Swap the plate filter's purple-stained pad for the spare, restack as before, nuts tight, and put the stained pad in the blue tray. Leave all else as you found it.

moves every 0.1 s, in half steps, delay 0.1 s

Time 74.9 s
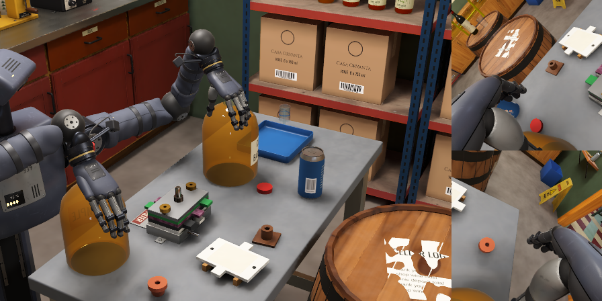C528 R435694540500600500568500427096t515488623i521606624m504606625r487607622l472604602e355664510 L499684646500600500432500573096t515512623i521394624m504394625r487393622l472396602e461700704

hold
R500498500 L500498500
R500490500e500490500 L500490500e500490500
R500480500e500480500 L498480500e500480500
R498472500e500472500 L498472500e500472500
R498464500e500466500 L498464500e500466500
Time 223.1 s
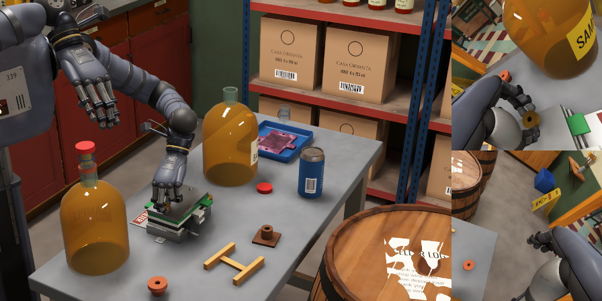C528 R435629540500600500568500427096t515488623i521606624m504606625r487607622l472604602e355599510 L462719591500600499533500594022t515472624i524435625m507436626r490457556l478458551e452685688

Lt500496499i500502499m500502499
Lt500501500i500499500m501499500
Lt500503500i500498500m501498500
Lt500504500i500497500m500497500
Lt500504500i500496500m500496500
Lt500504500i500495500m500494500r500502504l500501504
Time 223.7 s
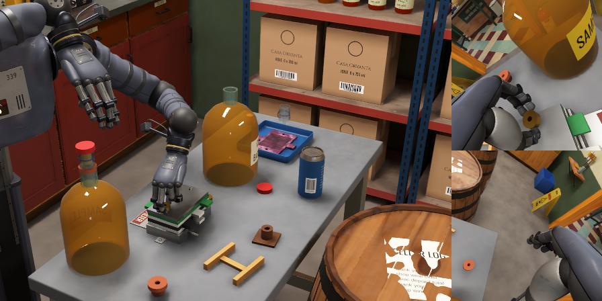C528 R436629540500600500568500427096t515488623i521606624m504606625r487607622l472604602e355599510 L462719591500600499533501594027t515475624i524432625m507433626r490457556l478458551e452684688

Ll500501503
Lr500502507l501502506
Lr500500504l501501503
L498500500r500500504l500500503
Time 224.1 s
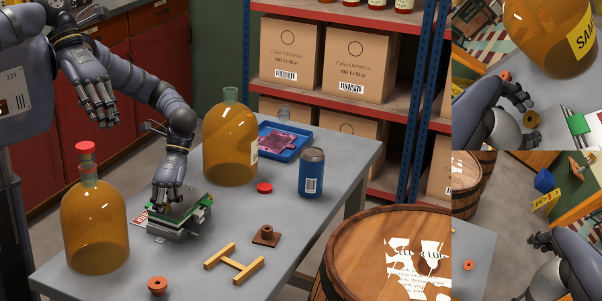C528 R435629540500600500568500427096t515488623i521606624m504606625r487607622l472604602e355599510 L462719591500600499533501594036t515478624i524428625m507428626r490459559l478460554e452684688

L496500494494500502500l500500502
L497502486488498505500r500500502
L511502479492490502500r500500502l501500501
L522500473496480500500l501500501
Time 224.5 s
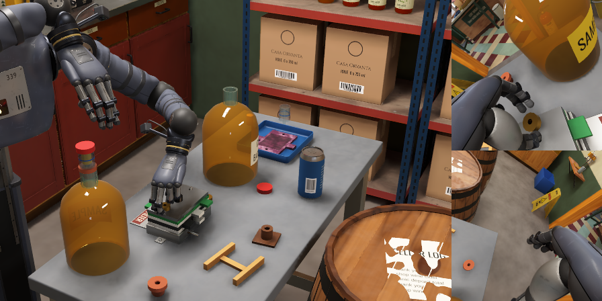C528 R435629540500600500568500427096t515488623i521606624m504606625r487607622l472604602e355599510 L461719590499600495533505594037t515479624i524427625m507427626r490459564l478461558e451685689

L518500463498476500500t499497500r500501501
L503500458500474500500
L484500465500474500500t500494499
L469500478500474500500t502493499
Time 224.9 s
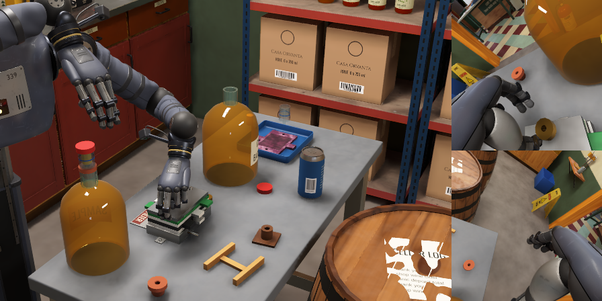C528 R436629540500600500568500427096t515488623i521606624m504606625r487607622l472604602e355599510 L465719584499600494518506598041t513483625i524427625m507427626r490460566l479461559e451689684

L462500496500474500500t505494499
L463500516500474500500
L478500533500474500500t507503501
L496502540500474500500t505507502e466504540
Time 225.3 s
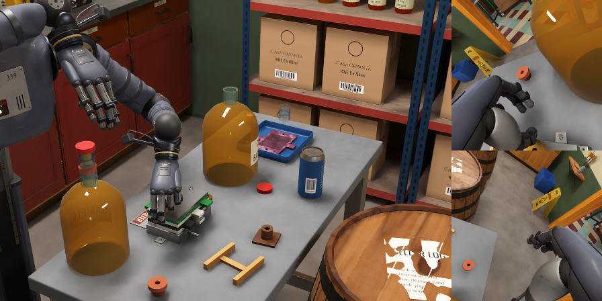C528 R435629539500600500568500427096t515488623i521606624m504606625r487607622l472604602e355599510 L459719581501600494499506600028t513471622i524427625m507427626r490460566l479461559e447692684

L518504539500472500500t502508502
L532504530500472500500t499509502
L541502513500474500500t496508501
L546502495500476500500t493505501
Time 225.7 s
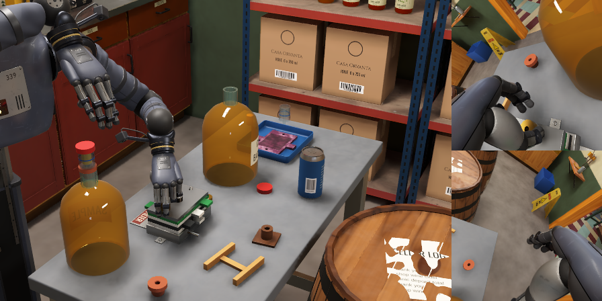C528 R435629540500600500568500427096t515488623i521606624m504606625r487607622l472604602e355599510 L460719588501600494482507598033t522475624i524427625m507427626r490460566l479461559e441693691

L539500480500476500500t492501500
L524500466500474500500t493496500
L506500464500474498500t496494499
L488500467500474498500t500492499
